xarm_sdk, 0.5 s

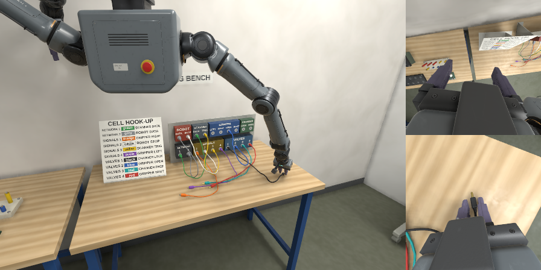R 245 -731 34, 43 -31 -85, -58 -81 0, 23. L 243 438 685, 10 -1 -99, 2 -100 2, 94. Base. Camera -850 -263 714, 93 2 -38, 2 -100 0
right.set_servo_cartesian([244.7, -730.5, 34.2, 179.9, -32.1, -35.4])
right.set_gripper_position(205)
left.set_servo_cartesian([242.6, 437.9, 684.6, 179.1, -5.9, 1.0])
left.set_gripper_position(850)
base.move(0.0, 0.0, 0.0)

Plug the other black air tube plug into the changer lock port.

right.set_servo_cartesian([244.4, -729.3, 17.6, 179.8, -32.3, -36.4])
left.set_servo_cartesian([242.6, 438.0, 684.6, 179.0, -5.9, 1.0])
